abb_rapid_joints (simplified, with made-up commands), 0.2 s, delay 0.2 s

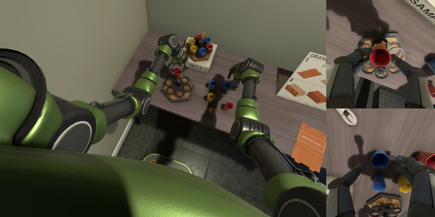R joints -1 32 55 14 -51 156, 719 -190 903, -2 -1 -100, -94 -33 3, 68, tips 0 -43 145, 12 42 146, -12 41 146. L joints -3 29 65 35 -78 112, 670 136 931, -1 2 -100, 38 -93 -2, 36, tips 0 27 146, 12 -26 146, -12 -26 147. Torso joints 735. Base. Camera 91 20 1717, 37 13 -92, 34 -94 0
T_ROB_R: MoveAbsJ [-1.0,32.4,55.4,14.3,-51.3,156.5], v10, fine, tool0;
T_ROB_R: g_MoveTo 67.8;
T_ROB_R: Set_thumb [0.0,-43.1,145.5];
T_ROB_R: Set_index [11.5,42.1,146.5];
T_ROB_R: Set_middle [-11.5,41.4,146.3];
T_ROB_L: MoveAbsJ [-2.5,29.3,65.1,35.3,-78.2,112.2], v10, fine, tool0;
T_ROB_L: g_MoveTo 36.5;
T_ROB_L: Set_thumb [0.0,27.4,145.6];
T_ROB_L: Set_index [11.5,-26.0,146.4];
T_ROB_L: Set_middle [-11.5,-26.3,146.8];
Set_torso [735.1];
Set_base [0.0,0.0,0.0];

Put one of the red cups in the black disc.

T_ROB_R: MoveAbsJ [-1.1,32.5,55.2,14.3,-51.3,156.5], v10, fine, tool0;
T_ROB_R: g_MoveTo 68.3;
T_ROB_R: Set_thumb [0.0,-43.1,144.8];
T_ROB_R: Set_index [11.5,42.2,146.4];
T_ROB_R: Set_middle [-11.5,41.5,146.0];
T_ROB_L: MoveAbsJ [-2.4,30.1,63.4,35.7,-78.1,112.0], v40, fine, tool0;
T_ROB_L: g_MoveTo 22.0;
T_ROB_L: Set_thumb [0.0,17.7,143.0];
T_ROB_L: Set_index [11.5,-17.5,144.4];
T_ROB_L: Set_middle [-11.5,-17.7,144.8];
